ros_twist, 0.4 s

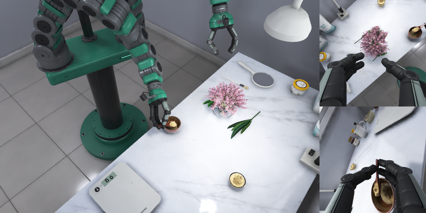R 667 70 84, 88 -23 -42, -47 -48 -74, 0, tips 0 1 140, 12 18 147, -12 18 147. L 575 406 264, 50 -7 -86, -42 -89 -17, 39, tips 0 29 145, 12 -27 147, -12 -27 147. Camera 1165 -220 891, -56 31 -77, 48 87 0

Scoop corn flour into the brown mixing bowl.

right_twist: {linear: {x: 0.011, y: 0.023, z: 0.011}, angular: {x: -0.46, y: 0.04, z: 0.20}}
right_gripper: {position: 0.000}
right_thumb: {thumb_x: 0.000, thumb_y: 0.000, thumb_z: 0.000}
right_index: {index_x: 0.000, index_y: 0.000, index_z: 0.000}
right_middle: {middle_x: 0.000, middle_y: 0.000, middle_z: 0.000}
left_twist: {linear: {x: 0.000, y: 0.000, z: 0.000}, angular: {x: 0.00, y: 0.00, z: 0.00}}
left_gripper: {position: 0.040}
left_thumb: {thumb_x: 0.000, thumb_y: 0.000, thumb_z: 0.000}
left_index: {index_x: 0.000, index_y: 0.000, index_z: 0.000}
left_middle: {middle_x: 0.000, middle_y: 0.000, middle_z: 0.000}
